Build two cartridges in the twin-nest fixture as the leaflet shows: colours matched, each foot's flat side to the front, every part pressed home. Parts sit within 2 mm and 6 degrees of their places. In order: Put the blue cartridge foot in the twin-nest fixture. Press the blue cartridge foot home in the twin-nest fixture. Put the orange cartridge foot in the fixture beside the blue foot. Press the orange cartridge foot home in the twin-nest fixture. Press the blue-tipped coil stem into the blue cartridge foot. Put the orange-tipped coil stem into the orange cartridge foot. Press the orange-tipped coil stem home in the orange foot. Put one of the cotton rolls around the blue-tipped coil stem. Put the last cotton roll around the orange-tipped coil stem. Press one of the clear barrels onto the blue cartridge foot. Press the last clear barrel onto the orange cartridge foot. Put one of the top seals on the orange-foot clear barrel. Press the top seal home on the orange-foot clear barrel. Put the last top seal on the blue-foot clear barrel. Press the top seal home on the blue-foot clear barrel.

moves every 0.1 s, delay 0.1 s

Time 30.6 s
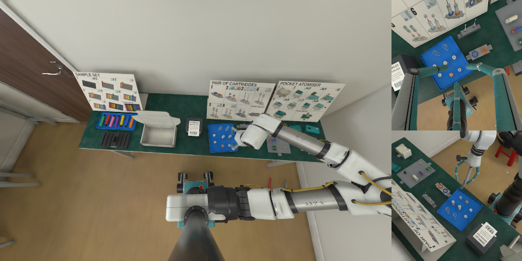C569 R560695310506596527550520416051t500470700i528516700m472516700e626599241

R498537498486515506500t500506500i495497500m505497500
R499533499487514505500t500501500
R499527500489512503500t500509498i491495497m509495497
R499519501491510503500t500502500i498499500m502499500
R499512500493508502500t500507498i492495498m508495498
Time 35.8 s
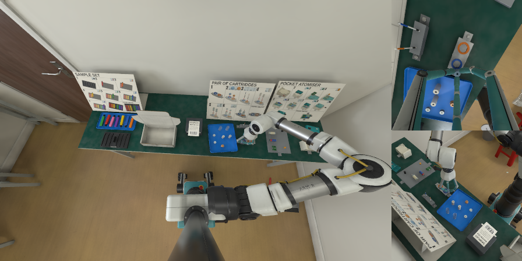C569 R582726316500600500477500403014t500488699i512507699m488507699e629611254

R508499502500508499500
hold
hold
hold
R499500500
R500501501
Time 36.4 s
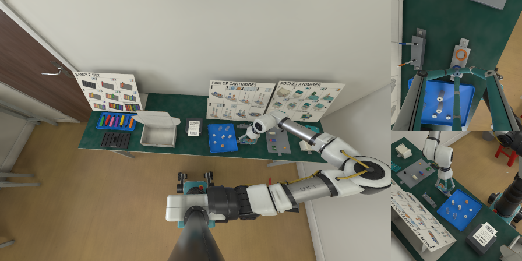C569 R585726317500600500468500405014t500488699i512507699m488508699e630611252

R500503501
R500505500
R499505499t500504499i493497497
R499505499
hold
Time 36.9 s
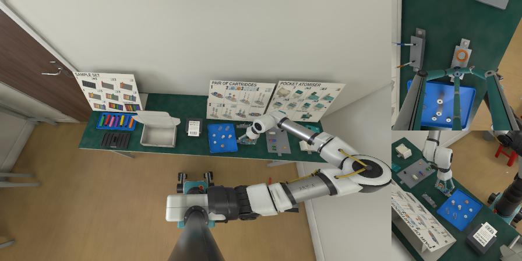C569 R586728318500600500468500405014t500488699i512507699m488507699e630612254

hold
hold
R499499499t500502500i497499499m503498499
Rt500499500i500500501m501500500
Ri501500500m499501500
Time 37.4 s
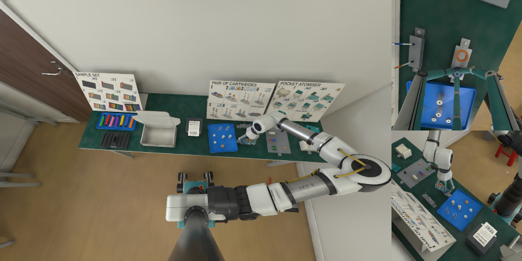C569 R586729318500600500468500405014t500488699i512507699m487507699e630612254

R499498499t500498500i501501500m498501500
R499496499t500498500i502501499m498501500
R499494499t500497500i502502500m497502500
R499491498t500494500i504502500m497502500
R498490498
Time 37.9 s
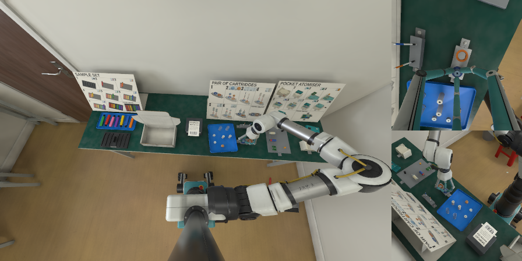C569 R586728318500600500468500405020t500485699i515509699m485509699e630611254

R498492498t500496500m498501500
Ri501500501
hold
hold
R499499499500500501500t500505500i496498500m504498500
Ri495497500
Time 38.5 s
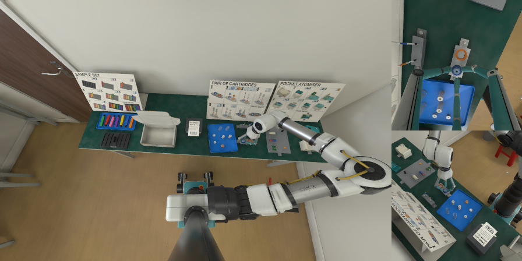C569 R585725317500600500468500405029t500479699i518510700m482511699e630611252

Rt500505500i495497500m504498500
R499499499t500505500i495497500m504498500
Ri495497500m504498500
R499500499t500505500i495497500m504497500
R499501499t500505500i495497500m504497500
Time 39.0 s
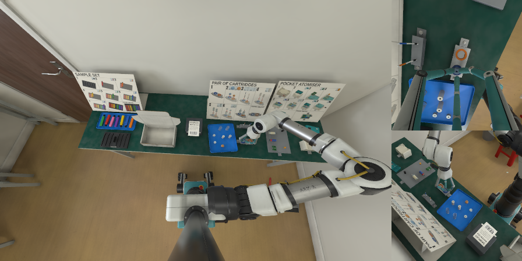C569 R585725317499600500468500405013t500488699i510506700m488507699e630611252

R499503499t500505500i495497500m504497500
R499505499t500505500i495497500m504498500
R499506499t500505500m504498500
R499508499t500501500m504498500
R499510499i499499500m501499500
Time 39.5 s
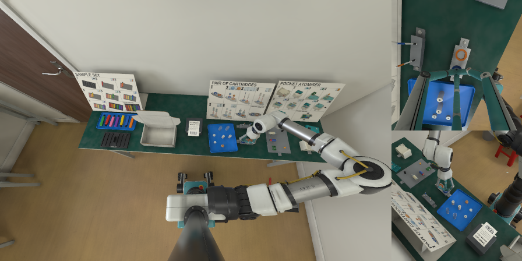C569 R585727318500600500468500405001t500493700i505503700m493504700e630612253

R499511499t500505498i494496498m505497498
Rt500509497i490494496m508495496
hold
hold
hold
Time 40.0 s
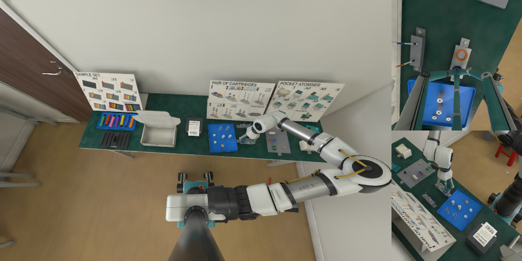C569 R586727319500600501468500405000t500494699i504503698m495503698e631612254

R499502498t500506498i493495498m505497498
R498496498t500497500i501500500m498501500
R493493497499504500500t500488500i511506501m489506501
R487491495500508500500t500485500i514508501m487508501
R476492493500512500500
R467495492500514500500
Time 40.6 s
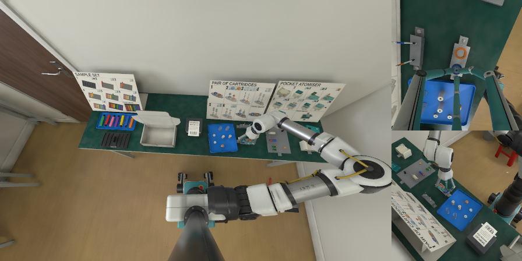C569 R583726317500600500464500407020t500483699i513508699m486508699e629610253

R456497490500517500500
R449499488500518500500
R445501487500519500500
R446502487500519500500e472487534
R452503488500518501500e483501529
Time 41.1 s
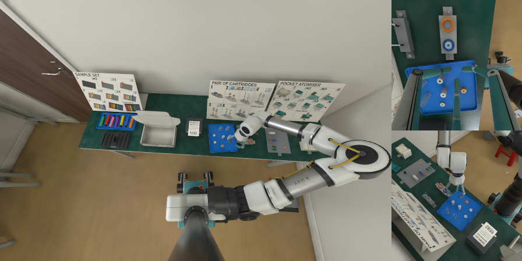C569 R565725313500600500441500419030t500478699i518511700m481511699e618599265

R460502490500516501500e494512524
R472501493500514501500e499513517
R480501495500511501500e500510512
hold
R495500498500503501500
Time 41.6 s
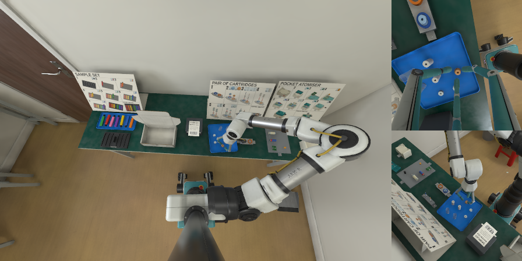C569 R549726309500600500424500436030t500478699i518511700m481511699e611600276

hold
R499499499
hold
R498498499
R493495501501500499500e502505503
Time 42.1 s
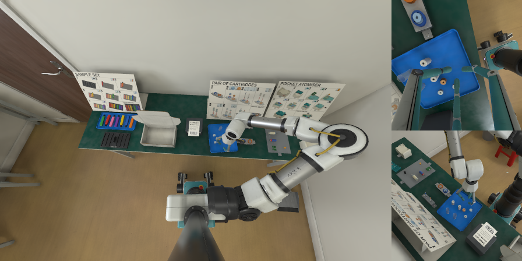C569 R547726309499600500422499438030t500478699i518511700m481511699e612601276

R487491504e501508507
R481486511500499499500e501513512
R479484519e496511515
R487493528e494512517
R497506533e496514517
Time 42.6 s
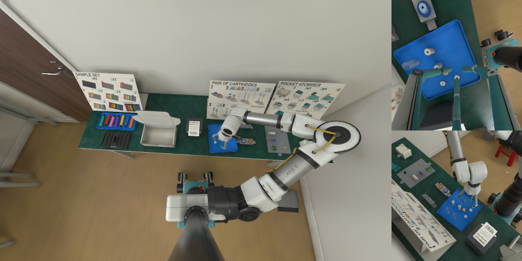C569 R541722314500600500422500437030t500478699i518511700m481511699e610603280

R503519526e502522516
R503525514501499500500e507527514
R501522504e507523510
R500515500
hold
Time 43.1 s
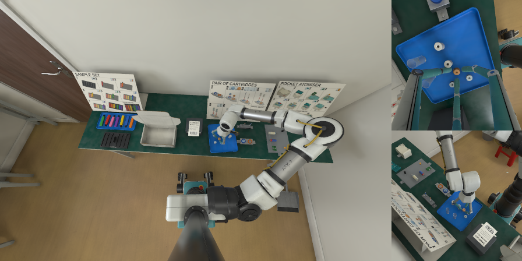C569 R542730322500600500423500436030t500478699i518511700m481511699e610611287

hold
hold
R499499499
hold
Rt500502500i497499500m502498500
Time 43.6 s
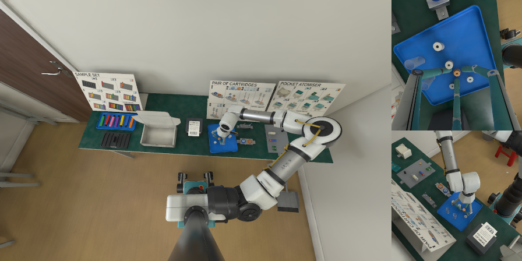C569 R542731322500600500423500436030t500478699i518511700m481511699e610612288

R499500499t500504500i496497500m504497500
R499501499i496497500
Rt500504500i496497500m504498500
Rt500504500i495498500m504498500
Rt500504500i495498500m504498500
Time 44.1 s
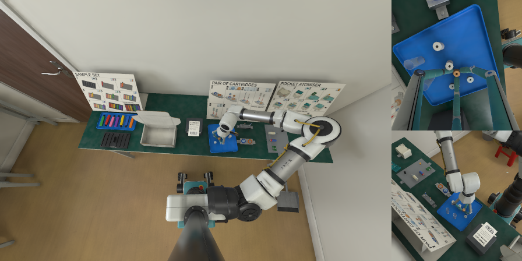C569 R542732322500600500423500436019t500484699i513507700m486508700e609612289

Rt500500501i499500500m501500500
Rt500503499i494497498m506497498
R499499499t500505498i492496497m508496497
R499495499
R499491498i493496497
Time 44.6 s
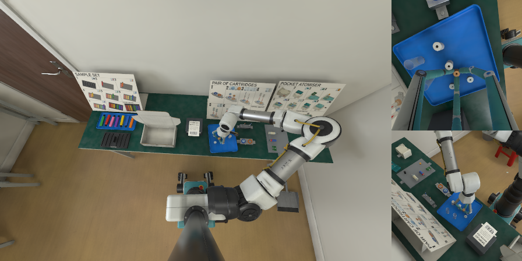C569 R542732322500600500423500436015t500486699i511506700m487507699e609612289

R502483498500496500500
R507476498500491500500
R521473497500487500500m506496498
R535473495500484500500
R550480493500483500500e546523452
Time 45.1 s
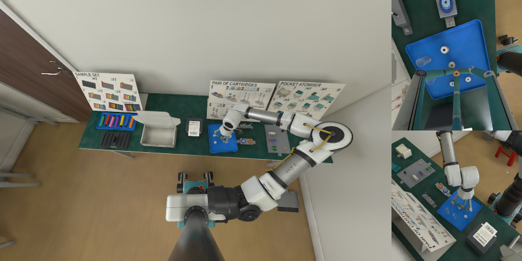C569 R547723322500600500431500428014t500486699i511506699m488507699e614611283

R560487493500482500500
R565496493500481500500
R565501493500481499500
R564506492500481499500
R561510492500481498500
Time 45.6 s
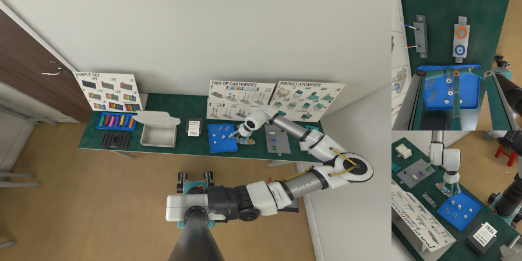C569 R574720319499600501454500411014t500486699i511506699m488506699e634625259

R554512493499483498500
R544512494499484498500
R531509496500487499500
R520507497500489499500i495497498
R511503498
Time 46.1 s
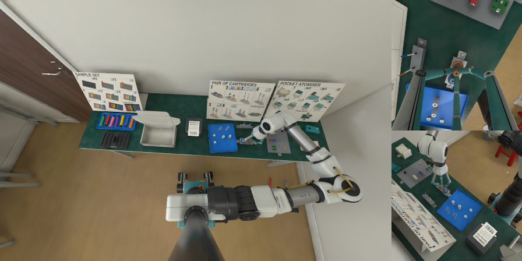C569 R595725317499600500478500403014t500486699i511506699m488506699e642646242

hold
hold
R499498499500500499500
hold
hold
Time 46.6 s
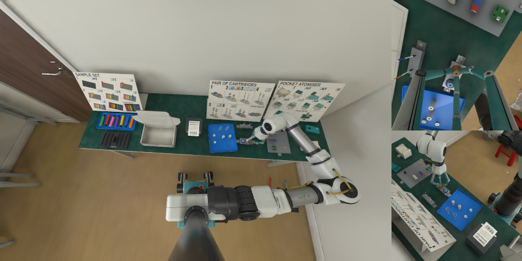C569 R597726317500600500482500402014t500486699i511506699m488506699e642649240

hold
R499500499
R499502499
R499505499
R499505499501499500500
R499505499
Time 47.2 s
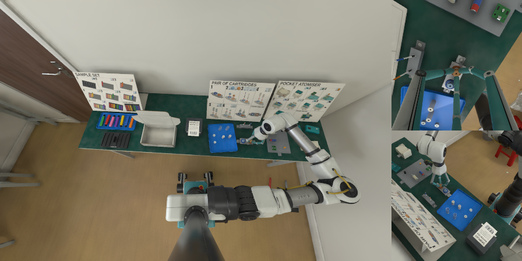C569 R597727317500600500482500402014t500486699i511506699m488506699e642649240

hold
hold
hold
Rt500503499i496497499m504497498
R499498500t500501500i499499500m501499500
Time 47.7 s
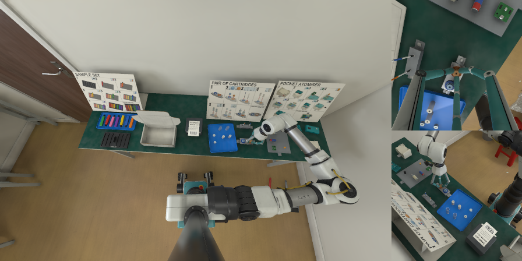C569 R597729317500600501482501402014t500486699i511506699m488507699e643650240

Rt500499500i501500500m499500500
Rt500499500i501501500m499501500
R499496499t500498500i502501500m498501500
R499493499t500497500i502501500m498501500
R499491499t500496500i505503500m496502500
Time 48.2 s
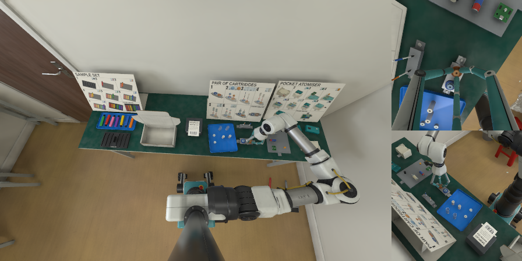C569 R597728317500600501482501402019t500484699i513507699m486508699e643650240

R498490500m496502500
R498492500t500498500
Ri501501500m499501500
hold
hold
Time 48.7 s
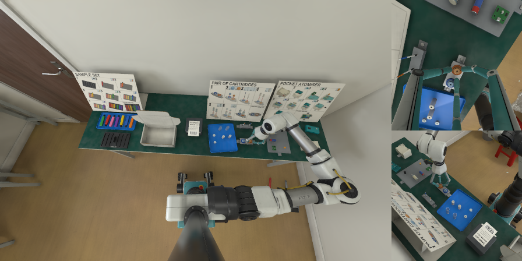C569 R597725317500600501482501402028t500480699i518510700m482510699e642649240

R499502499499502500500t500502500i498499500m502499500
R499506499499504500500i495498499m504498499
R499507499499505500500t500504499i493496498m507496498
R499506499500505500500t500500501i499499500m501499500
Ri503501501m498501501
Rt500499501
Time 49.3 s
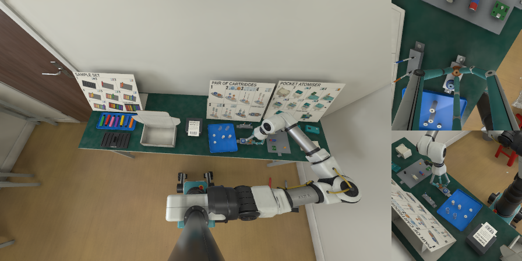C569 R597728317500600499477499403018t500483699i512507698m487507698e642648241

R499499499
R499499499
hold
Rt500504500i497499500m502499500
R499499499t500506500i496498500m504498500
R499500499t500506500i496498500m504498500
